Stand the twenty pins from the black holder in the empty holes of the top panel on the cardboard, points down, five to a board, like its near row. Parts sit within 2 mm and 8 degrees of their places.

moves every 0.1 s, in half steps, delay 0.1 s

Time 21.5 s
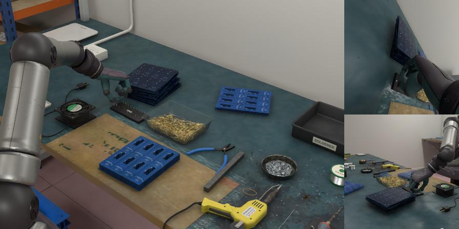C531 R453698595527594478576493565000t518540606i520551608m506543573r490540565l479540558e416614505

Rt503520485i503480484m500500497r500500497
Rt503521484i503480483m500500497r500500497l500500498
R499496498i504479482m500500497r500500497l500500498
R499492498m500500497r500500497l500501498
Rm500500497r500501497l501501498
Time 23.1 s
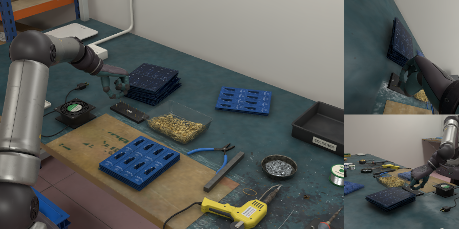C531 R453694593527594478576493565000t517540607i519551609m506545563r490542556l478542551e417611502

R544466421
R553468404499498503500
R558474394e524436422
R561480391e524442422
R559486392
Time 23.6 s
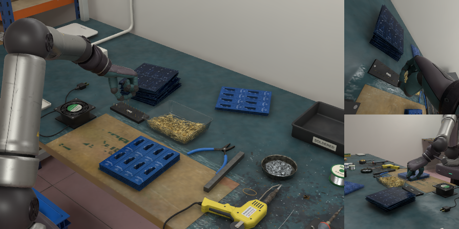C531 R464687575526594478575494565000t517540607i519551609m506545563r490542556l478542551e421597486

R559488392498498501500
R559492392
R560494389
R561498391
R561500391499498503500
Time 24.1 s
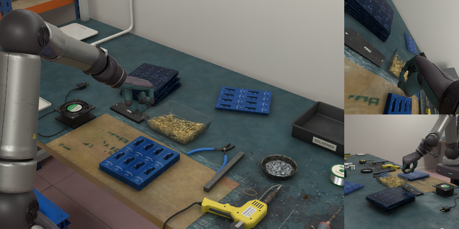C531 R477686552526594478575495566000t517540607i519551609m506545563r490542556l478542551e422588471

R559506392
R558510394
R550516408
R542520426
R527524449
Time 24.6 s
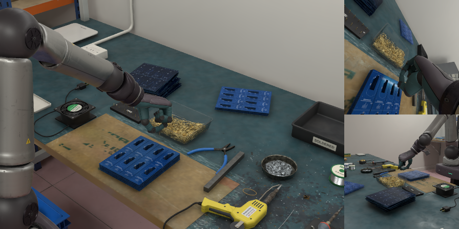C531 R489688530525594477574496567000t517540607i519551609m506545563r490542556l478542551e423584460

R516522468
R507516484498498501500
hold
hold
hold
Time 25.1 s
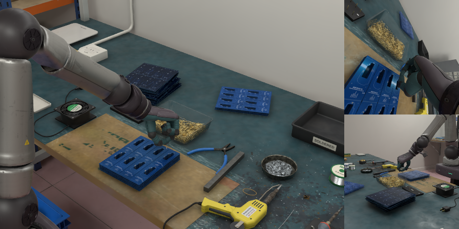C531 R492692525525594477574497568000t517540607i519551609m506545563r490542556l478542551e424585461

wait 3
R512498491503500501500
R523500487505500502500
R530500482
R526502484505500502500
R517502489
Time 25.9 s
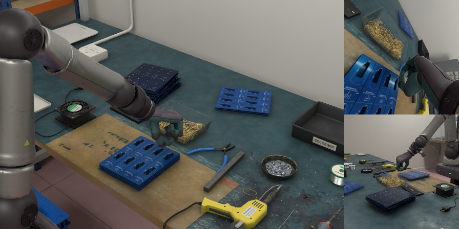C531 R495692523524595479574496568000t517540607i519551609m506545563r490542556l478542551e425585460

R510504492
hold
R501502497
R499504498
R499504498
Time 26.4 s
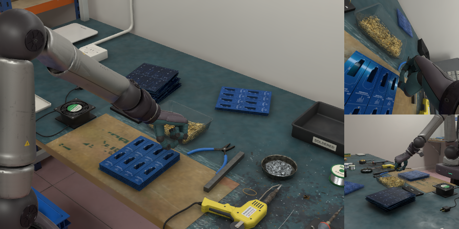C531 R497693522524595480574496568000t517540607i519551609m506545563r490542556l478542551e425585461

hold
hold
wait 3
R499500498
hold
hold
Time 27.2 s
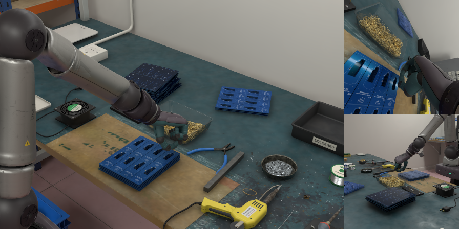C531 R497694522524595480574496568000t517540607i519551609m506545563r490542556l478542551e425585461

hold
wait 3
R501500497
R501502497
R501504497
R499504498
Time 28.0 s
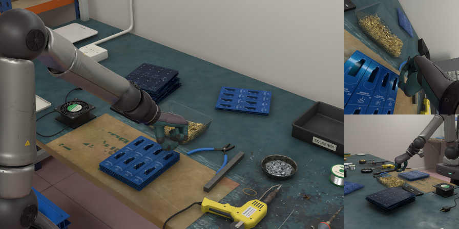C531 R497694522524595480574496568000t517540607i519551609m506545563r490542556l478542551e426585462

R499504498
hold
hold
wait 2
R499498498
R499496498
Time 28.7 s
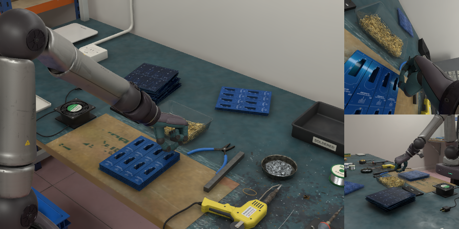C531 R497695522524595480574496567000t517540607i519551609m506545563r490542556l478542551e426585462

Rt506522484i505479482r499501499
hold
R502500499
R502502499
hold
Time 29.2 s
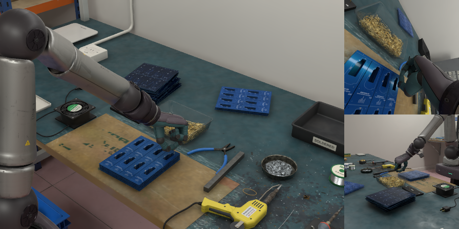C531 R497695522524595480574496567000t517540607i519551609m506545563r490543556l478542551e426585462

hold
R499500496
hold
hold
hold
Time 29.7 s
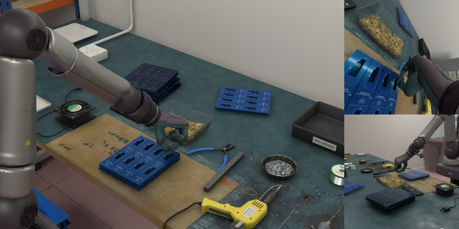C531 R497695522524595480574496567000t518540607i519551609m506545563r490543556l478542551e426585462

Rt504517488i504484487
Rt501506496i501494496
Rt500499500i500501500
Rt500497500i500503501
Rt500494500i499506501
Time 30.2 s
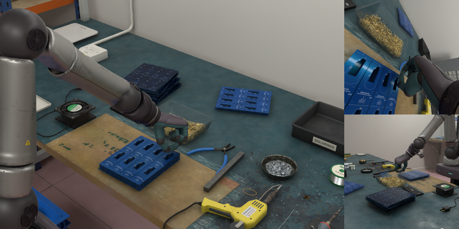C531 R497695522524595480574496568000t518539607i519552609m506545563r490543556l478542551e426585462

Rt500493500i499510500m500499505r500498504l500498504
Rm500498507r500499503l500499503
Rt500498500i500504499m500499508r500498507l501498506
R499500498i500501499m500500506r500499504l501500503
Rm500500504l500500503
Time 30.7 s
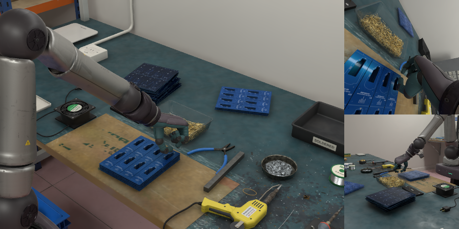C531 R497695522524595480574496568004t518533607i518561608m506543570r490541561l478540556e426585462

Rr500500502l500500502
R499494498m500500502
R500486500r500500502
R496478506r500500502l501500501
R489472515
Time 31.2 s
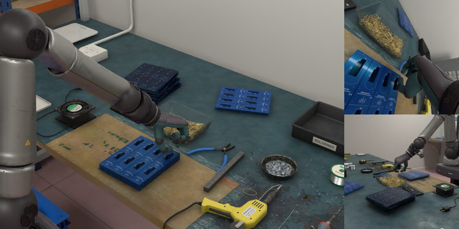C531 R497693523524595480574496568004t518533607i518561608m506543574r490540565l478540558e425585461

R474470532500502500500
R458470553l500499501
R443472574499502498500
R432476590
R425480600499502498500
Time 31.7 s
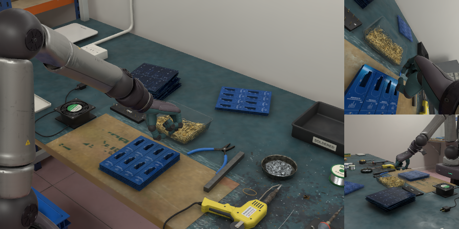C531 R490688533524595479574496567004t518533607i518561608m506543574r490540566l478539560e423585463

R422486603
R421490601501502497500
R424494602
R424498602501502497500e494532567
R424502602
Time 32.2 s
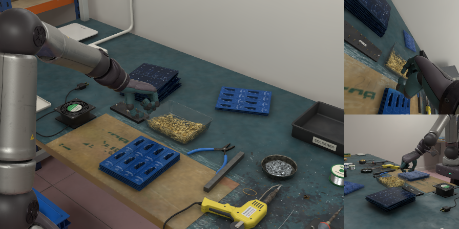C531 R471685558525594479575494566004t518533607i518561608m506543574r490540566l478539560e421590475

R424508602499502498500
R423512600
R423520600501502497500
R427526595
R439536581
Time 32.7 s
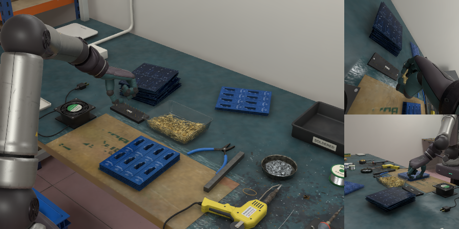C531 R456688578526594478576494565004t518533607i518561608m506543574r490540566l478539560e417601492

R453540561
R471538537500500500500
R484532519
R494524507
R498518501
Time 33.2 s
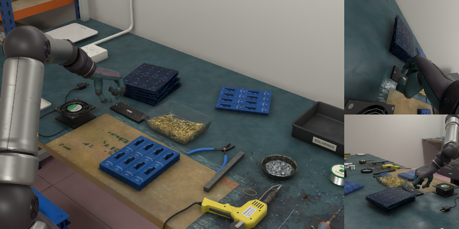C531 R448697590527594478576494565004t518533607i518561608m506543574r490540566l478539560e414610501

R501510497
hold
hold
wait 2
Rt500505500i500495500
hold
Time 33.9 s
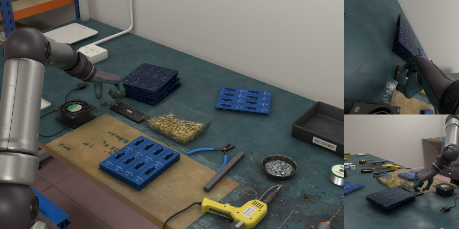C531 R448698590527594478576494565004t518533607i518561608m506543574r490540566l478539560e414610501

Ri501495500
Ri501495500
Ri501495500
Rt500501500i500495500
Rt500503500
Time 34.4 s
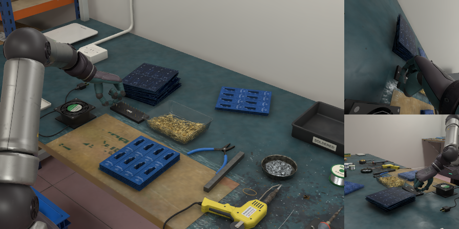C531 R448698590527594478576494565000t518538607i519553608m506543574r490540566l478539560e414610501

Rt500504500
Rt500500499i500499499
Rt501506496i502493495m500500499r500500499l501501499
Rt502514490i503485489m500500497r500500497l501500497
Rt503522484i504480483l501500497
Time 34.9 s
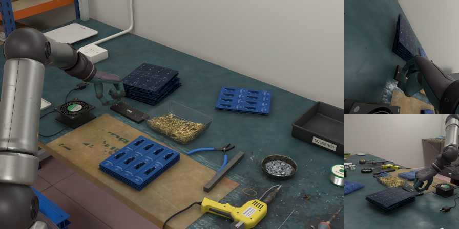C531 R448698590527594478576494565000t518540606i522551608m506543574r490540565l479539559e414610501

Rm500500497r500500497l501500497
Rt504519487i503482486m500500497r500500497l501500497
Rt504519486i504481485m500500497
Rt505520486i505481484m500500497r500500497l500500498
Rt505520485m500500497r500501497l500500498
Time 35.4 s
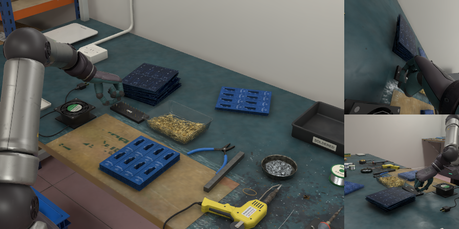C531 R448698590527594478576494565000t516540606i519551608m506544568r490540560l479539554e414610501

Rt505521485i505480483m500500497l500501498
Rm500500497r500501498l500501498
Rt505521484m500500497r500501498
Rt505522484i505479482m500501498l500501499
hold
